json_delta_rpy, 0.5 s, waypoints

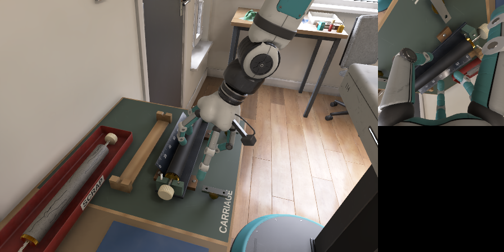R 480 76 98, 39 7 -92, 92 -9 38, 63, tips 0 -40 146, 113 -37 129, 23 31 146, -23 32 146, -113 -37 129. Base. Camera 398 515 495, 19 -77 -61, -96 -27 4

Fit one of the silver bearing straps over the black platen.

{"arm": {"position": {"x": -51.1, "y": 57.5, "z": -6.1}, "rotation": {"roll": -5.7, "pitch": 14.8, "yaw": -10.8}, "grip": 0.44, "thumb": {"thumb_x": 0.0, "thumb_y": -2.8, "thumb_z": 0.0}, "index": {"index_x": 0.1, "index_y": 0.6, "index_z": 0.0}, "middle": {"middle_x": 2.3, "middle_y": 2.7, "middle_z": 0.1}, "ring": {"ring_x": -2.0, "ring_y": 2.3, "ring_z": 0.1}, "little": {"little_x": 0.3, "little_y": -0.6, "little_z": -0.7}}, "base": {"forward": 0.1, "left": 0.0, "turn_left": 0.0}}
